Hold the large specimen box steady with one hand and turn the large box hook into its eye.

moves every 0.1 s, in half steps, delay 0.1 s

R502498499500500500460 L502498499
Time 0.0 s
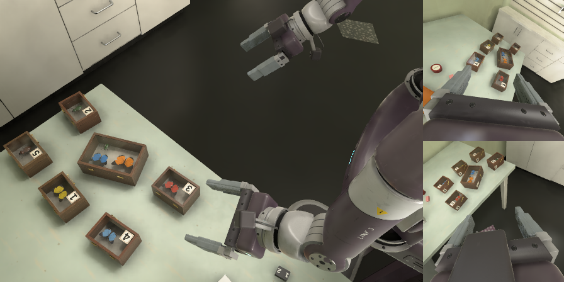C556 R525650417423563490488501599094e603554409 L499646317421547539534482592094e564553304

R494502495507496502460 L493502504496502499500
R484508488516490506460 L479510513491504497500
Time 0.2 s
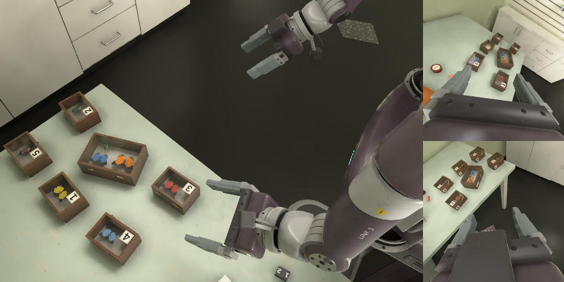C556 R525650417423563491487499599054e602554408 L499646317421548539535483592094e563553304

R472516481523484508481 L461518522484506494500
R460518472526480509500 L444524529477506492500
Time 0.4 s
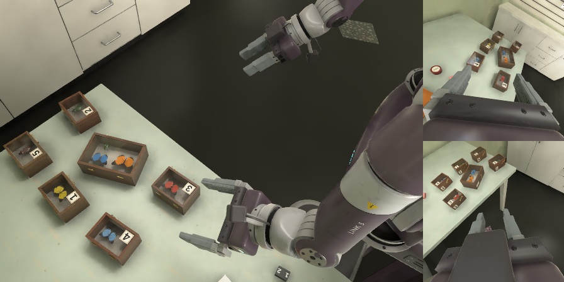C556 R522652415422562492482490598035e600556408 L494648320423552538537487592094e561553306

R455520467528480510500 L434526538472508491500
R454522464531480512500 L430524544471508492500
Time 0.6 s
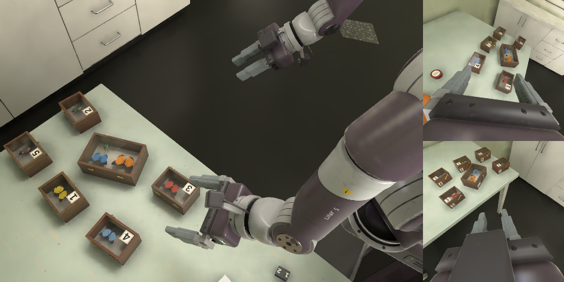C556 R517654411420560492475479595035e596560406 L487651324426558534539495592094e557555309

R453522460530480510500 L428522546469506493500
R451520460528480510500 L429522548469506493500
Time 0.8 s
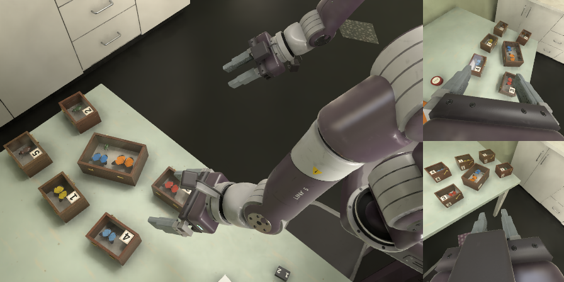C556 R511657407419558493469468589035e592563404 L479654329429564529541505591094e553556313

R451520460528480510500 L430520552471506494500
R453522462528480510500 L430518554472506496500
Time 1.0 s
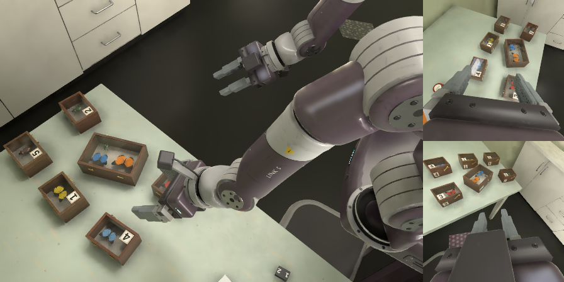C556 R505659403417556493464457583035e587567402 L471657334431569524544514589094e549560317

R453520462529480512500 L435514557472504498500
R455518461529482512500 L440512557475504499500
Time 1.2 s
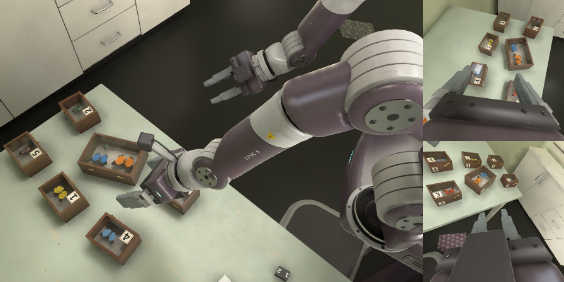C556 R500662399416553492460447575035e583571400 L463659341432572518546522586094e551570321

R455520461528482510500 L442512559475502499500
R451522460528480510500e482522489 L441514561475502499500e459560544
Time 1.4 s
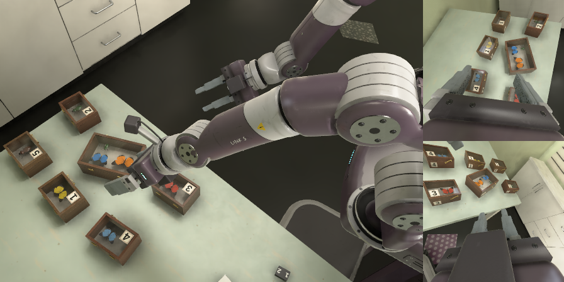C556 R495664394414551492457438566035e579575397 L457661347433574512547530583094e551581324

R449522461528480510500e465542479 L440514564475502501500e438534552
R451524462529480512500 L439514568475502501500e434536557
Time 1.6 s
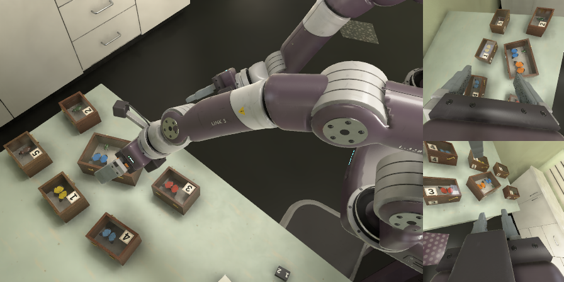C556 R489667390413549491455430555035e576580395 L450663354434575505548537579094e544584330

R453524462531480512500 L444514571475500501500
R453524462530480510500 L448514572478500502500
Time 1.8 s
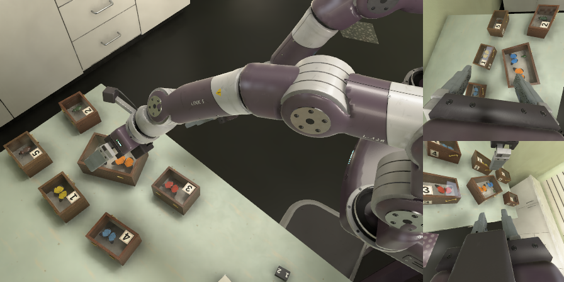C556 R483670386412546490454422543035e572585393 L444665362434575498548544576094e537589337

R454526464528480510500 L451514573478500504500
R454528466529480512500 L453518574478500504500
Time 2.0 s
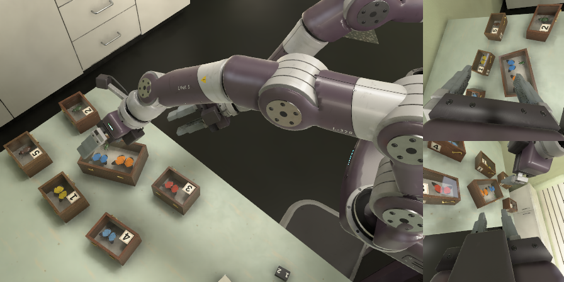C556 R478673382411545488454417531035e569590391 L438667370434575492548550572094e531595343

R455530469529480512500 L458522575480500502500
R459532473528480510500 L464526569482500501500e457576565
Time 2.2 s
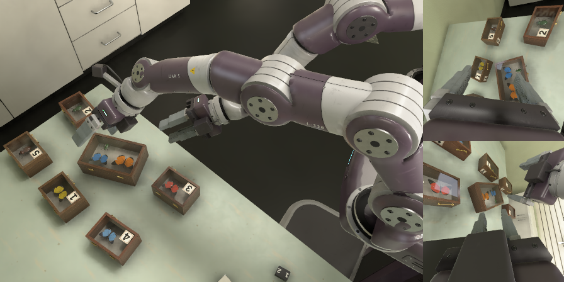C556 R472676379410542486456412519035e566597389 L433670378434574486548556568094e526603351

R468530478528480510500e484534496 L471528559484500503500e467574556
R477524486526482509500e487522498 L480526544487500504500e476570545
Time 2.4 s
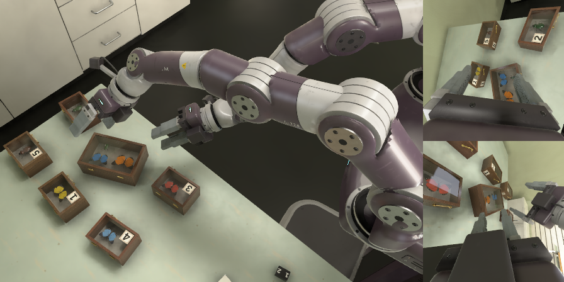C556 R468680376410541484458410506035e563602388 L430674384434573481548560564094e522611357

R483518491519486509500e488518501 L490522528491500505500e486558529
R492514494512490507500 L498516513495500504500e492540517
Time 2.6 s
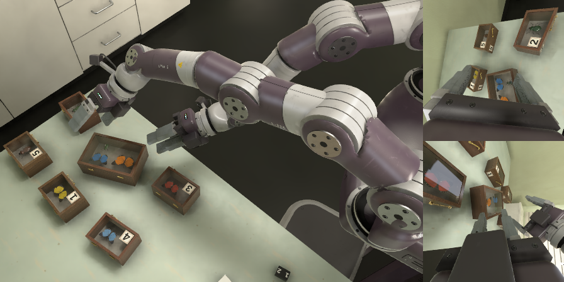C556 R466682375410540483460408496035e561605388 L428676388434572478547563562094e521617360

R498506499507494504500 L500506506497500503500e495520510
L501500502e495506506
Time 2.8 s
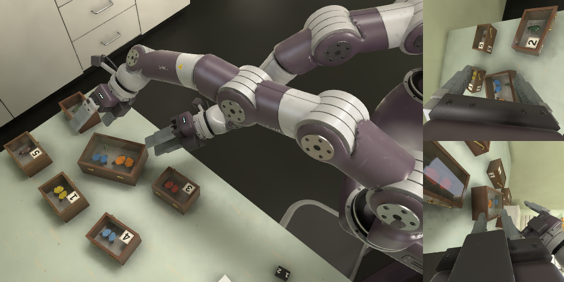C556 R465684375410539482461408492035e561607388 L428678388433571477547564561094e520619361

hold
hold
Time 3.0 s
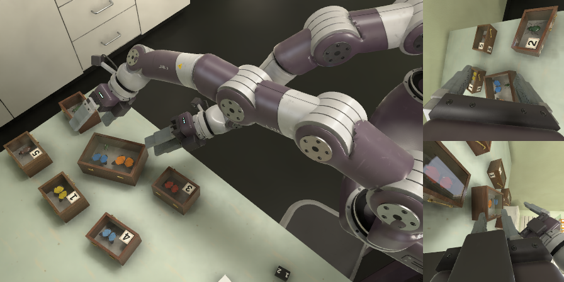C556 R465683375410539482462408492035e561606389 L428677389433570477547564561094e520618361

hold
hold
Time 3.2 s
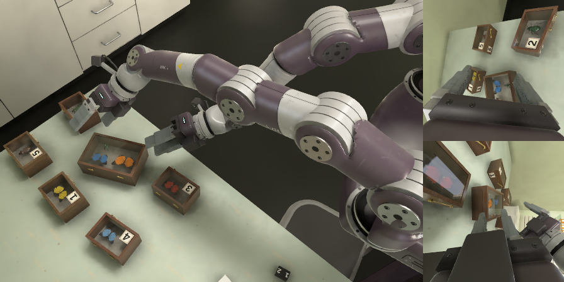C556 R465684375410539482462408492035e561607389 L428678389433570477547564561094e520618361

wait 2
L506496500
R504496501 L508496500
hold
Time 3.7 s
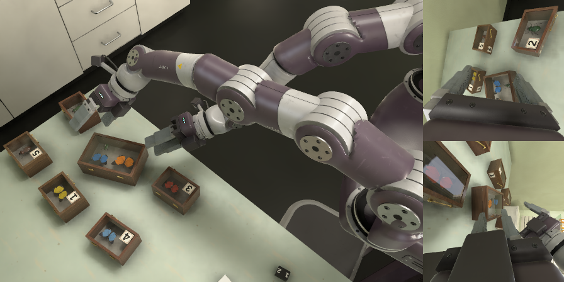C556 R465684375410539482462408492035e561606389 L428678389433570477546564561094e520618361

hold
hold
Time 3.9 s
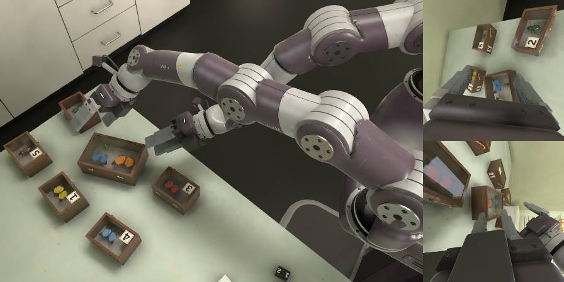C556 R466683375410539482462408492035e561606389 L429678389433570477547564561094e520617361

R494510500 L506508500
R484524503 L509520502
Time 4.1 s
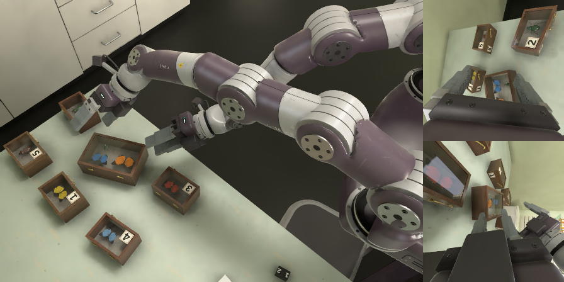C556 R465684375410539482462408492035e560607389 L428678389433570477546564561094e520618362

R480532504500502500500 L509530502500502500500e497512505
R480534504e496526499 L509534502e497512503
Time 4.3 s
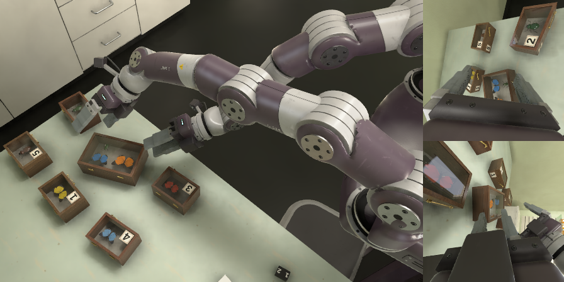C556 R463687375410539482462408492035e559612389 L429681389433570477547564561094e520619362

R484532503 L510538497
R490528503 L507534494500502500500
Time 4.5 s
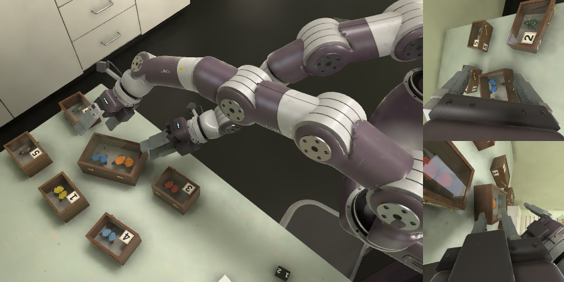C556 R460691375410540482461408492035e558616389 L430685389433570477547564560094e520621362

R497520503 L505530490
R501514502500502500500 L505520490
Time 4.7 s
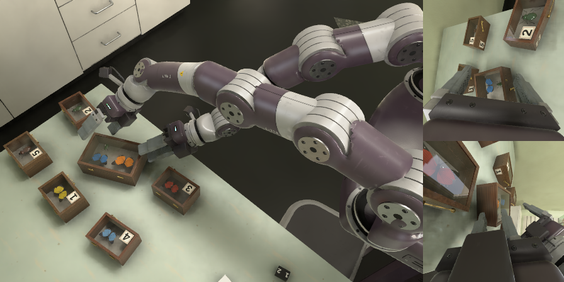C556 R459694376410539482461408492035e557619389 L430689388433571478548564560094e520622362

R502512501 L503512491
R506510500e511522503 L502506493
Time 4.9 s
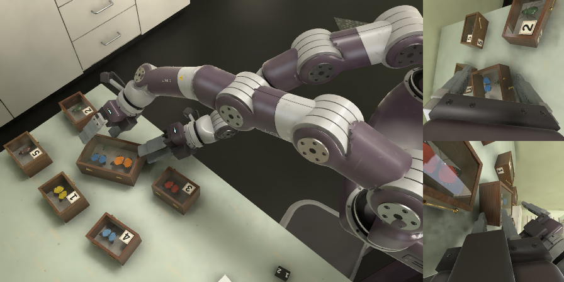C556 R459696376410540483461408493035e557621389 L430691387433571478548564560094e520623361

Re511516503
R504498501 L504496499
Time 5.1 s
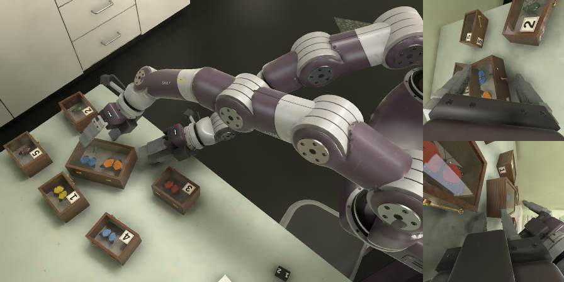C556 R460697376410539483461408493035e559623389 L430692386433571478548564560094e520624361

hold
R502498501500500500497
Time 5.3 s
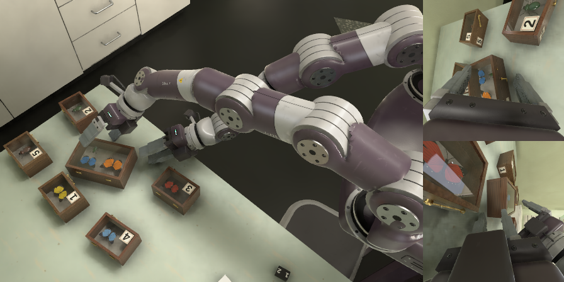C556 R460697376410539483461408493035e559622389 L430692386433571478548564560094e520623361

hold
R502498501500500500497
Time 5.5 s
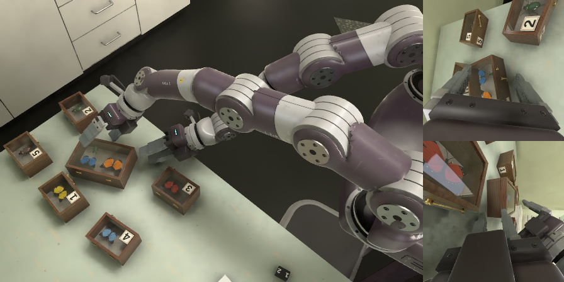C556 R460697376410540483461408493032e559622389 L430692386433571478548564560094e520623361

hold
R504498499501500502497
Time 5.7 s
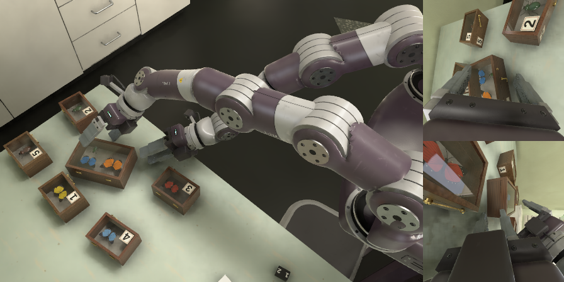C556 R460697376410540483461408493029e559622389 L430692386433571478548564560094e520623361

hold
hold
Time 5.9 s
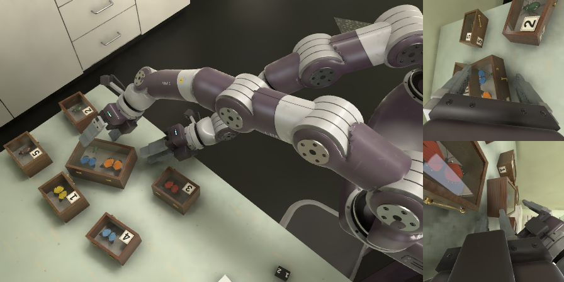C556 R460697376410539483462408493026e559623389 L430692386433571478548564560094e520623361

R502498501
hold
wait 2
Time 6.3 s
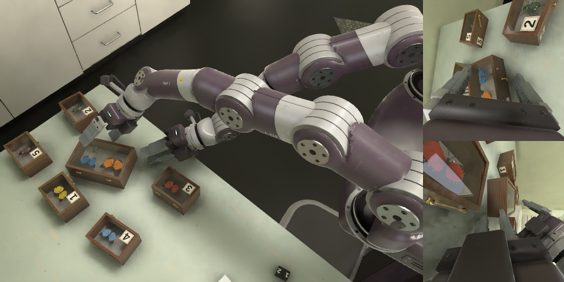C556 R460697376410539483462408492026e559623389 L430692386433571478548564560094e520623361

R498484499500496500508 L498496499501500502500
R491472498498494501500 L489496499501500504500
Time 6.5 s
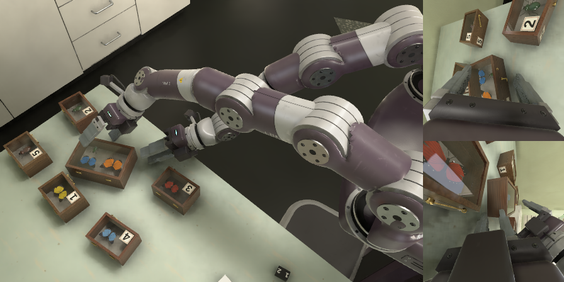C556 R459696376410539482462408492034e559622389 L429692386432570478547564560094e520624361

R481476499499494502500 L485496500501500504500
R473486500501492502500 L483496499501500504500
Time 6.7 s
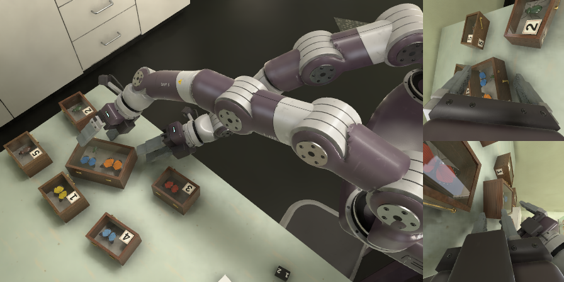C556 R457693375410538480463408492034e558622390 L427692386432570478547564561094e519626361

R475498499501492502500 L482496495501500504500
R483506499499494502500 L485496492499500504500
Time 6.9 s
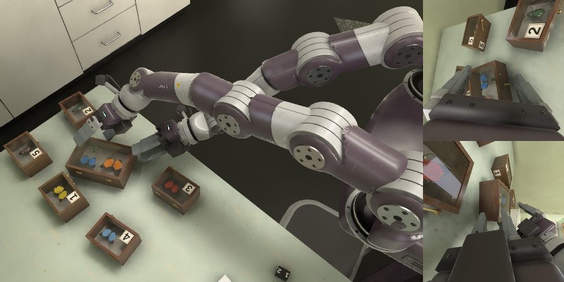C556 R454693375410538477463408490034e557624391 L425691386431569479546565561094e518629360

R494512500 L491496490499500504500
R501512502 L493496490501500504500
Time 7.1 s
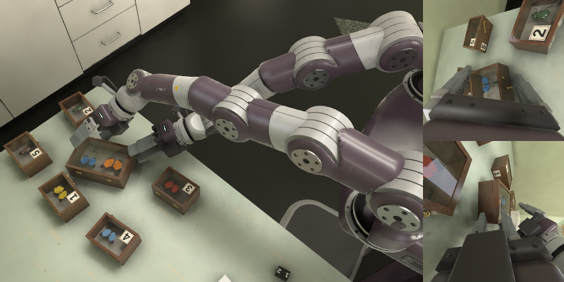C556 R453695375411538476464407490034e557627391 L423691385430568478545566561094e518631360

R505510503 L498498492501500504500
R504508501 L502498493e498494499
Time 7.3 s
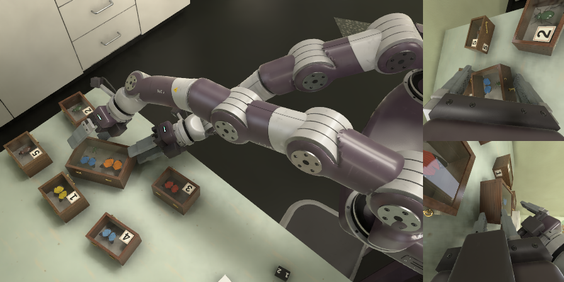C556 R453695375410537476464407490035e557629391 L423692384429567479544566561094e518631359

R506508500 L503498497
R506508500
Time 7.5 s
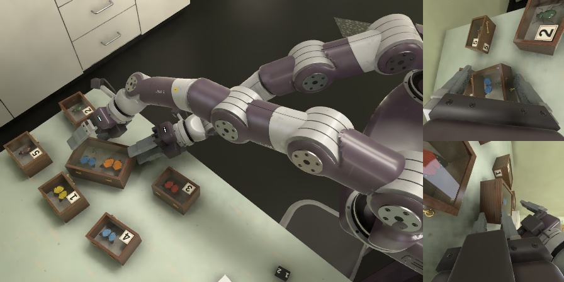C556 R453696375410536476465407490036e557629391 L423692384429567479544566561094e517630359

hold
R504508501501500496497
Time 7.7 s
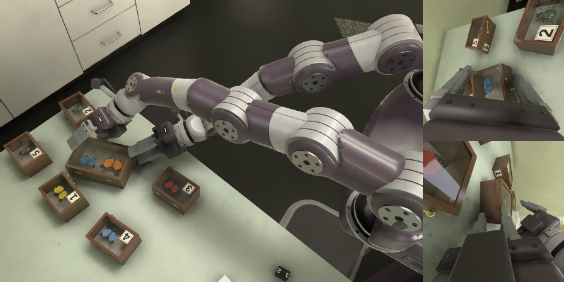C556 R453696375410536476465407491036e557629391 L423692384429567479544566561094e517630359

hold
R507510502
